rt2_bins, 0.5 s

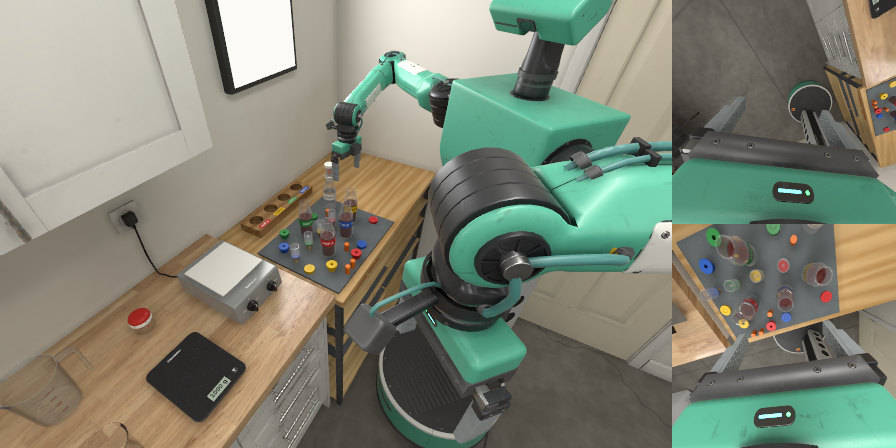R 341 -404 322, 0 1 -100, -84 -54 -1, 110. L 541 450 589, 0 0 -100, 0 -100 0, 110. Base. Camera 689 583 932, -23 -74 -64, -95 30 -1

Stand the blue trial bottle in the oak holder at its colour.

0 123 126 128 127 128 126 0 128 128 128 128 128 128 0 128 128 128
